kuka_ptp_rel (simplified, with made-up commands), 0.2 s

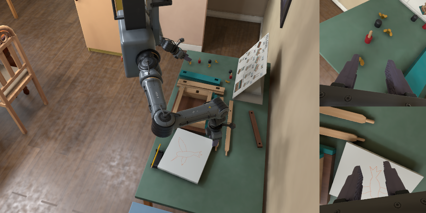R joints 103 94 -111 115 -79 -4 -71, 334 -501 171, 5 3 -100, 2 -100 -3, 42. L joints 67 71 -137 131 46 -54 -102, 385 308 83, 75 4 -66, 16 -98 13, 52. Torso joints 422. Base. Camera -65 -1324 1464, 9 65 -75, 99 -16 -2

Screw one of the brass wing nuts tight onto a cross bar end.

R: PTP_REL {A1 -0.03, A2 -0.13, A3 -0.05, A4 -0.08, A5 0.12, A6 0.00, A7 0.03}
L: PTP_REL {A1 -8.06, A2 0.27, A3 2.71, A4 -2.35, A5 7.32, A6 3.55, A7 -10.55}
